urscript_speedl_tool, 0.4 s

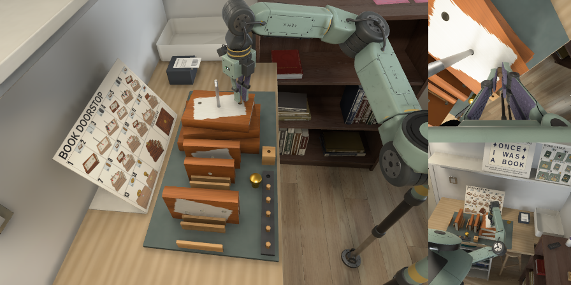R 28 537 648, -1 100 0, 78 0 63, 9. Base. Camera 1570, -8 76 65, 100 10 0

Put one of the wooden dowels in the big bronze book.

speedl(in_tool([-0.002, 0.000, 0.034, 0.00, 0.00, 0.00]), a=5)
rq_move(207)
set_base([0.000, 0.000, 0.000])
